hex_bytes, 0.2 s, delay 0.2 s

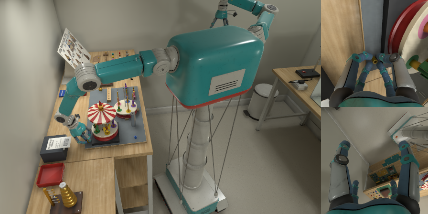R 415 629 1581, 0 100 0, -91 0 -42, 126, tips 0 -73 123, 72 0 123, 0 72 123, -72 0 123. L -386 977 858, 36 93 7, 53 -26 81, 17, tips 0 16 123, 15 0 123, 0 -15 123, -16 0 123. Base. Camera 1010, 1 65 76, 100 -2 0

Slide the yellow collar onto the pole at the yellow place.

800800800800800800000800800800800800800800800800800800800800800800800800800F7C8007ED8077E780080280081980281F800802800800800
